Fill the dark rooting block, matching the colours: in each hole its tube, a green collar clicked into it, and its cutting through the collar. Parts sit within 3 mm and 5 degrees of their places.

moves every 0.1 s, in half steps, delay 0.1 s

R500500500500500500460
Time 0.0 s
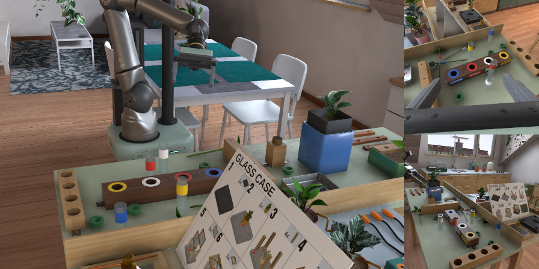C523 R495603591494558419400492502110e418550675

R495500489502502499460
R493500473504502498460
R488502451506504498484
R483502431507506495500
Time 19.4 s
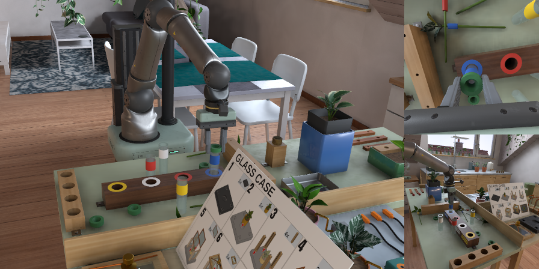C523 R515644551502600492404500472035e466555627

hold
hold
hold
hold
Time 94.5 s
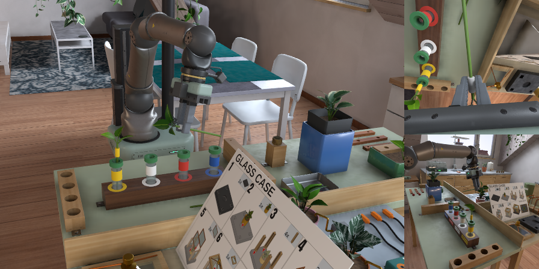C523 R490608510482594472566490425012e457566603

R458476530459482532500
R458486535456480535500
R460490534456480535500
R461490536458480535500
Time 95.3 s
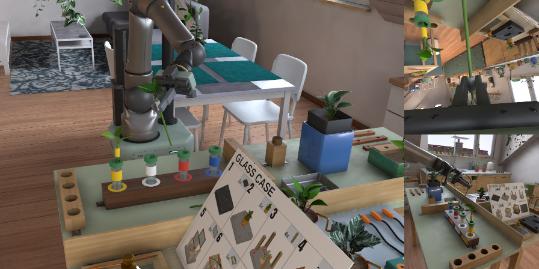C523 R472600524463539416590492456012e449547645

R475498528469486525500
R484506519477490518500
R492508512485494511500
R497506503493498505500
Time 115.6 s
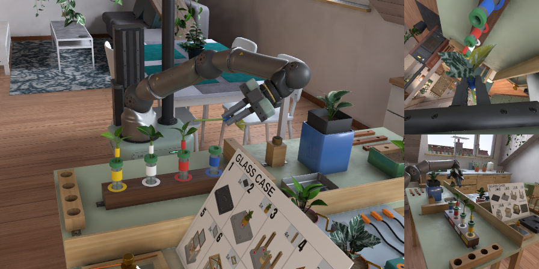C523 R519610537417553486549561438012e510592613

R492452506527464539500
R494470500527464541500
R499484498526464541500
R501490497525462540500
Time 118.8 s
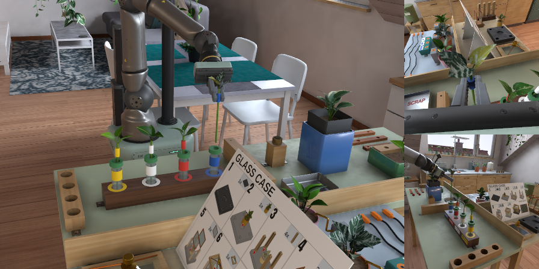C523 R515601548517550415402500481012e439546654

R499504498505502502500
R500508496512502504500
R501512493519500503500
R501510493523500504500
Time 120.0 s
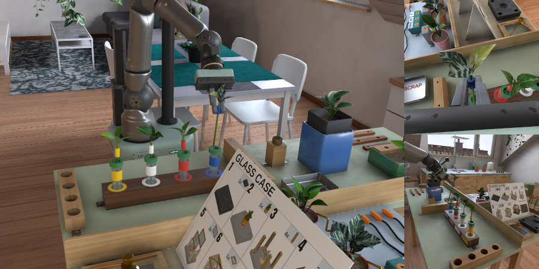C523 R516611546514570430402500481012e449546653

R500564500
R500570500
R500570500
R501564502e546508503
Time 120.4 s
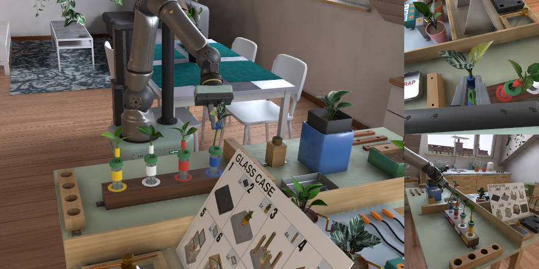C523 R515625546514570430402500481012e455547652

R501548502
R501530502
R497514499
hold
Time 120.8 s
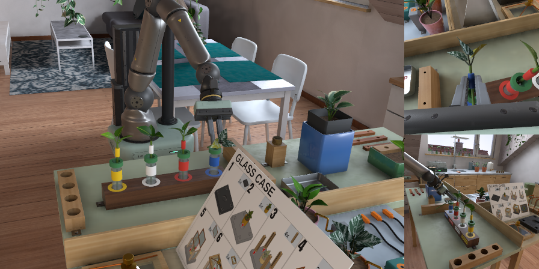C523 R515636546514570430402500481012e464549652

hold
hold
R499500503500500500518
hold
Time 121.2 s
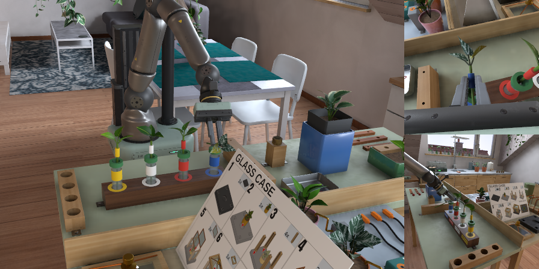C523 R515636546514570430402500481012e464549652

R500500500
hold
hold
hold
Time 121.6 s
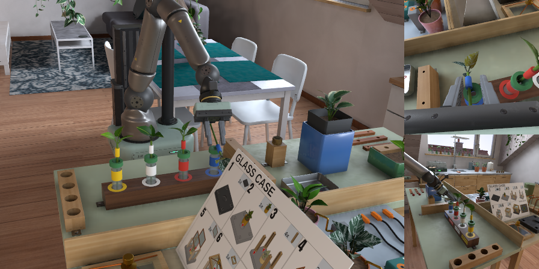C523 R515636546514570430402500481030e464549652

hold
hold
hold
hold
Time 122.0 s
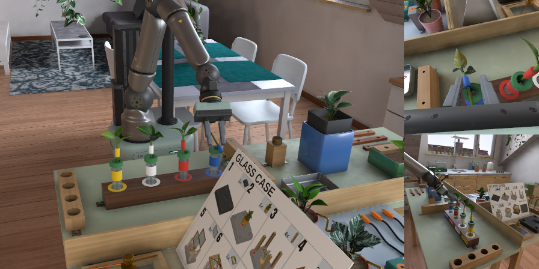C523 R515636546514570430402500481030e464549652

hold
hold
hold
R503504497
R506508493
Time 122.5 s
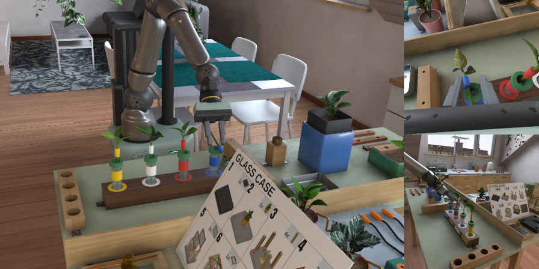C523 R515636546514570430402500481030e464549652

R506510493
R506510493
R505510491
R505510491
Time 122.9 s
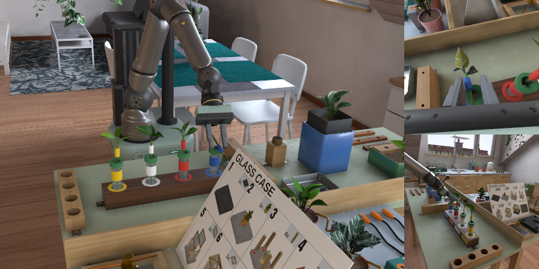C523 R517639545514570430402500481030e467550651

R506508493
R504508494
R503504497
hold
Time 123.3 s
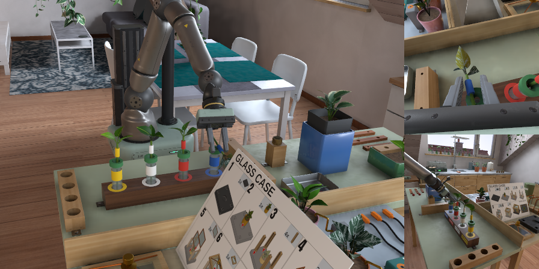C523 R518641543514570430402500481030e471551650

hold
hold
R500500500500500500482
hold
hold
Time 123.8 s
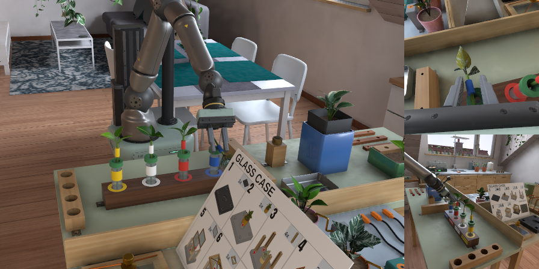C523 R518640543514570430402500481014e471551650

hold
hold
hold
hold
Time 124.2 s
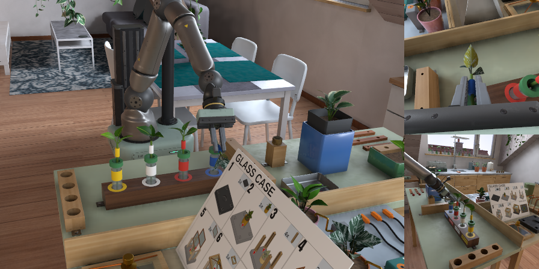C523 R518640543514570430402500481013e471551650

R499480503500502500500
R498458505
R496440512498504501500
R495436519496506502500
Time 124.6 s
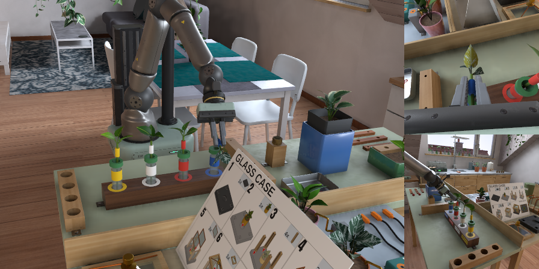C523 R517634544513570429402500482012e467550651

R489448541496508502500
R479470565496512502500
R467492583493520503500
R457512589491528504500
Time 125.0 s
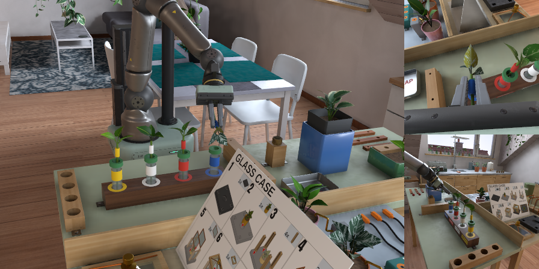C523 R514624556506567426400499490012e451547653

R447534576484538504500
R437554558479548506500
R434570540477556507500
R433578527477558507500e634518525
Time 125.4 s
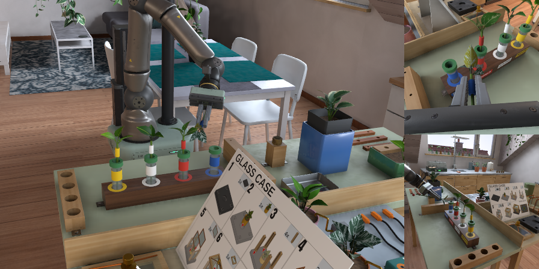C523 R502633571480557420402496522012e448546654

R437584519479556506500e655534530
R440584518481550506500
R453586511486536503500
R469584504492522501500
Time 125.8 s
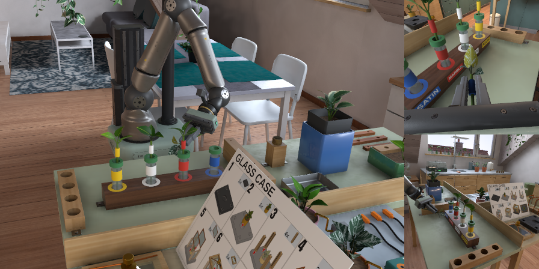C523 R488651575447542426418499558012e479553660

R483572501496510502500
R491560499
R496544500
R500532500
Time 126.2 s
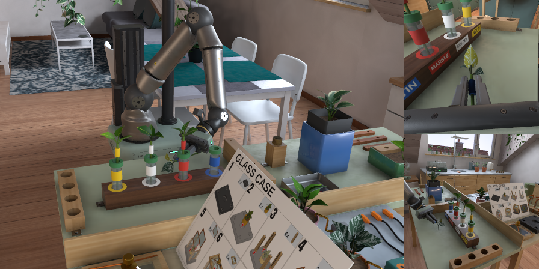C523 R485666575442540429423500563012e499565660

R501516502
R500504500
hold
R500500500
R500500500500500500518
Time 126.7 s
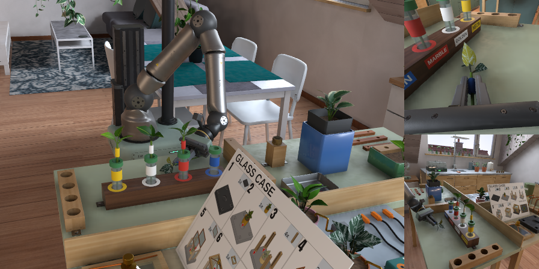C523 R485669575442540429422500563012e503568659

hold
hold
hold
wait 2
R500482500
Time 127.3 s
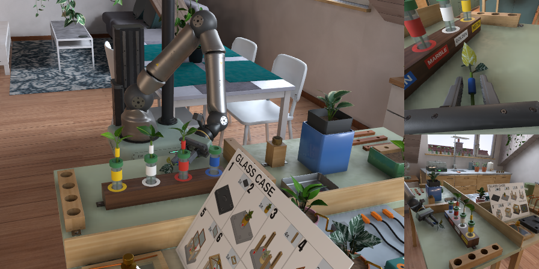C523 R485669575442540429422500563030e503568659

R500462500502500499500
R501454502508500494500
R503456501514500488500
R500472500524500479500
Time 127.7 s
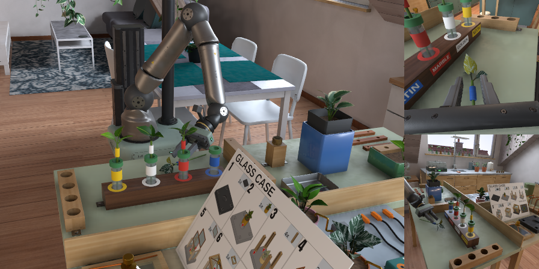C523 R485661575443545431422500563030e494561659

R501492502532500474500
R504502505539500469500
R505504507544500465500
R505504507545500462500
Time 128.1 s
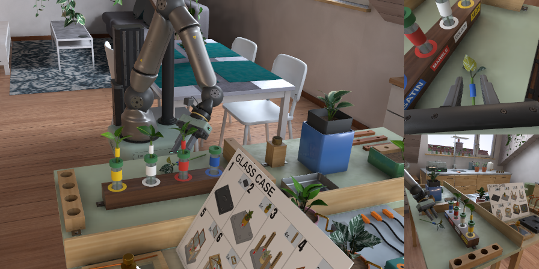C523 R485660576456572447423499563030e473551654

R507502508545500462500
R507500508546500464500
R507500508544500465500
R507498508537500470500
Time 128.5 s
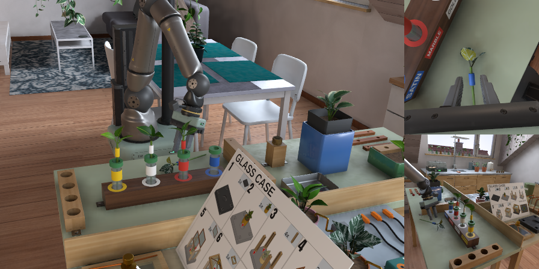C523 R487660578480595477423500564030e458548650

R505498507532500474500
R504498505522498480500
R503498503514498488500
hold
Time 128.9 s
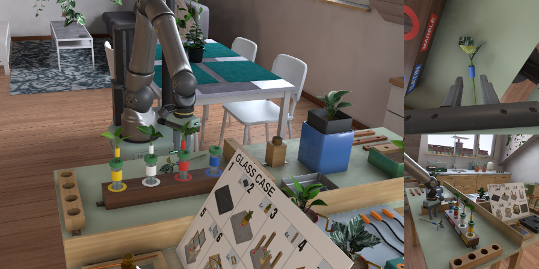C523 R488659579498600497422500563030e457548647

R503502501
R501500502500500500500
hold
R498504501
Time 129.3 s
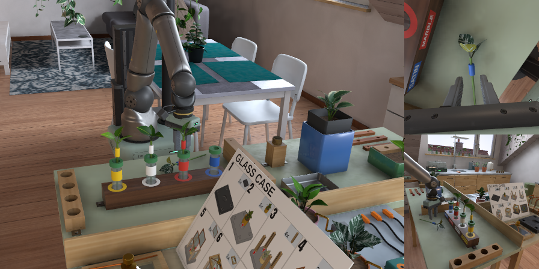C523 R488659579499600499422500563030e457548646

R499520498
R499536498498500501500
R497544497
R496546495e538512482
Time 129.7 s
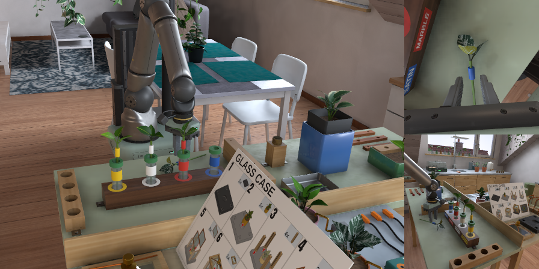C523 R488665579499600499422500563030e460549645

R496540495
R497528499
R497512499
hold
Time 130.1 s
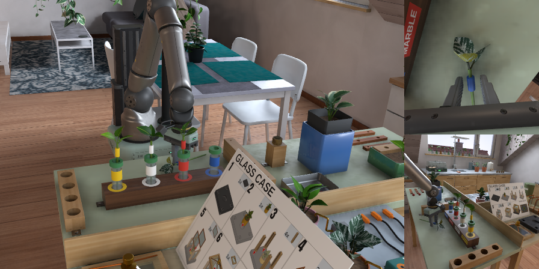C523 R487672578499600499422500563030e466551641

R500500500
hold
R500500500500500500481
hold
hold
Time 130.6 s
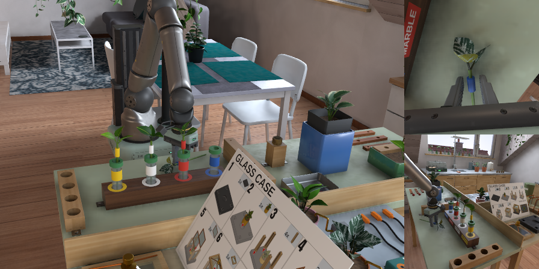C523 R487673578499600498422500563013e466551641

hold
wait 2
R503480501
R504454500498500501500
R505428496494498502500
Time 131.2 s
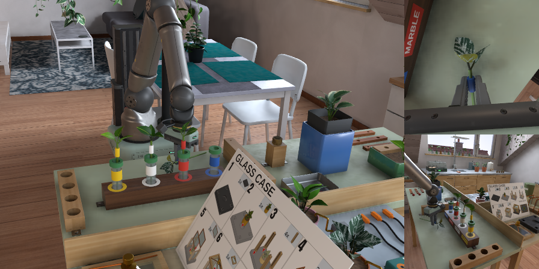C523 R487669578499600498422500563012e465551642

R509408490489496505500
R512396487485494506500
R513394484485492506500
R514394481483492507500
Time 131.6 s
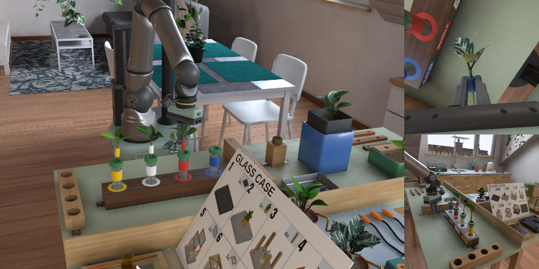C523 R489648576496599489420503560012e452547650

R514394481483494507500
R512394482483494505500
R514394481483492505500
R517396478478490509500
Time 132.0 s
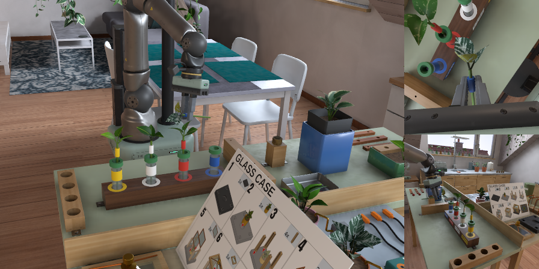C523 R492624572492597475417507555012e442546654

R520404475472488511500
R523426471468486511500
R527450465460484514500
R531474459453480517500
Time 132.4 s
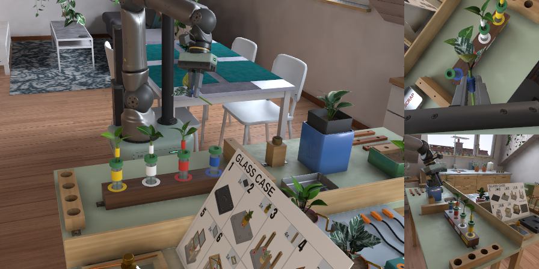C523 R497605566488588454411512544012e439546656

R533486459447478518500
R535490458445476518500
R537490459446476520500
R538488461445478518500
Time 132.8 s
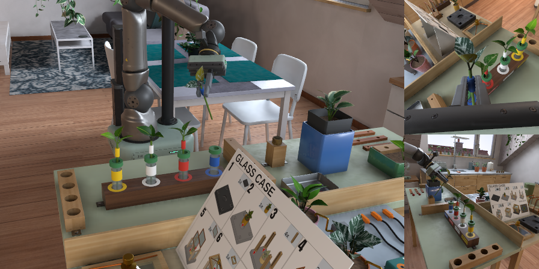C523 R504601556488560421404512524012e440546657

R537488463445478518500
R534492467451478518500
R530496473459482515500
R521502483470488510500
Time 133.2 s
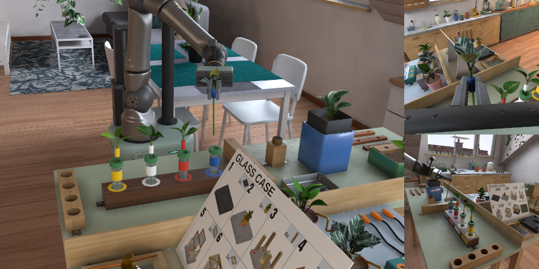C523 R512600549497525403400504504012e447546655

R515510489481492506500
R506506493490496502500
hold
hold
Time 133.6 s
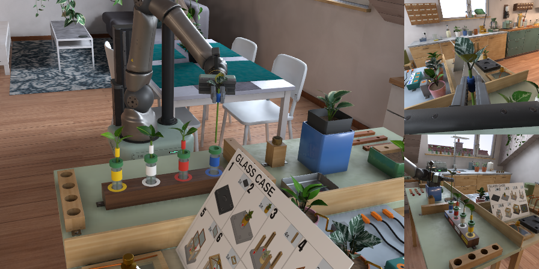C523 R515601547501512401400500499012e453547653

hold
R501512502
R500526504498500501500
R501530502
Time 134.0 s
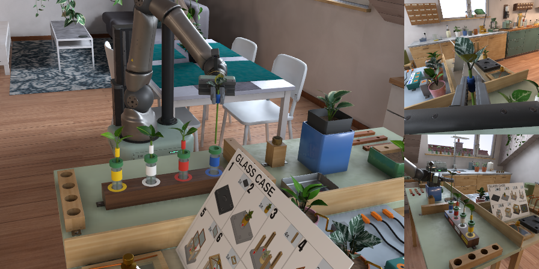C523 R515603547501512401400500499012e453547653

R500528500
R500528500
R500532500
R500542500e533506495
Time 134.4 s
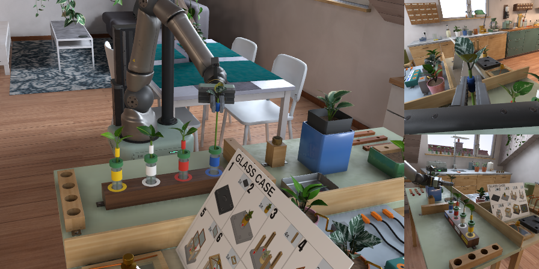C523 R515609547501512401400500499012e457548651

R498554501
R501564502
R500568500
R500566500
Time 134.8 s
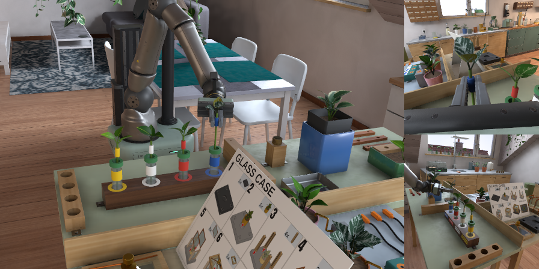C523 R515622547501511401400500499012e466550649

R498560501
R500544500
R502526499
R500512500
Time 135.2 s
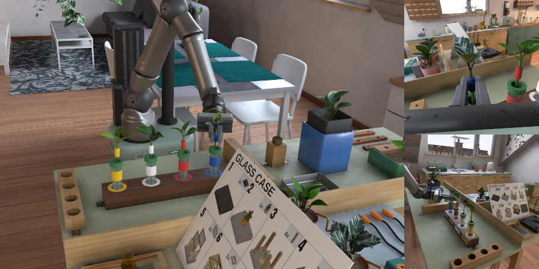C523 R515633547501511401400500499012e477553645

hold
hold
hold
R500500500500500500518
hold
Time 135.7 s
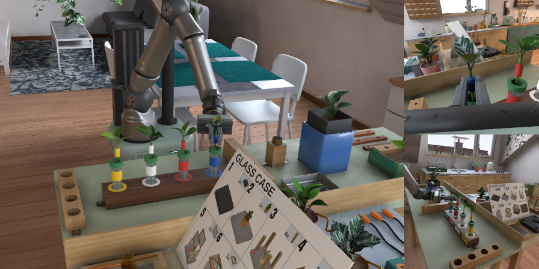C523 R515634547501512401400500499012e478554645

hold
hold
hold
hold
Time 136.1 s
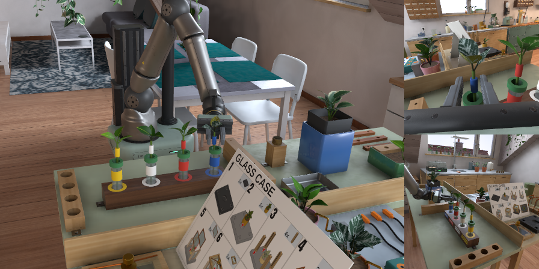C523 R515634547501511401400500499030e478554645

R499498520
R498496542
R499494565
R496492580500502500540
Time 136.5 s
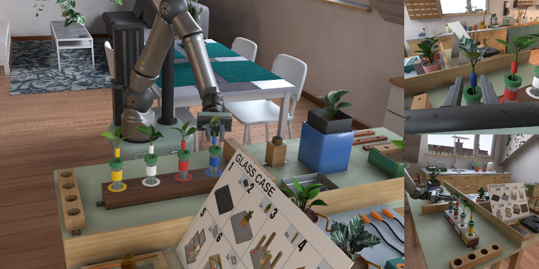C523 R514634554501512401400500499030e476553647

R493488578500502500540
R491488567500500500540
R492490549500500500540
R495494530
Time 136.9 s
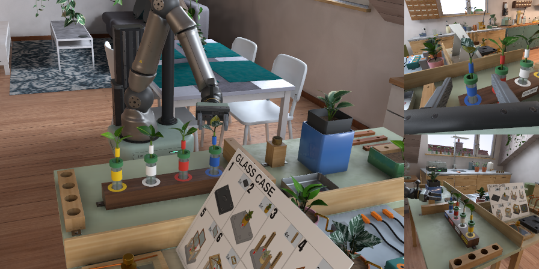C523 R513631570501512401400500499070e468550652

R499498513
hold
hold
hold
